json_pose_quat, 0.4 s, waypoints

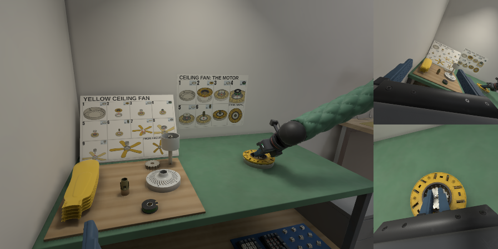R 615 -532 42, 65 -30 -70, -42 -91 0, 13. L 509 284 213, 91 -41 8, -42 -89 20, 110. Base. Camera 277 292 416, 66 -69 -29, -72 -69 3
{"right": {"position": [0.615, -0.532, 0.042], "rotation": [0.083, 0.900, -0.198, 0.380], "gripper": 0.013}, "left": {"position": [0.509, 0.284, 0.213], "rotation": [0.225, 0.675, -0.077, 0.698], "gripper": 0.110}, "base": [0.000, 0.000, 0.000]}

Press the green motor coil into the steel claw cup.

{"right": {"position": [0.614, -0.530, 0.055], "rotation": [0.081, 0.901, -0.199, 0.378], "gripper": 0.061}, "left": {"position": [0.508, 0.285, 0.213], "rotation": [0.224, 0.675, -0.078, 0.699]}}
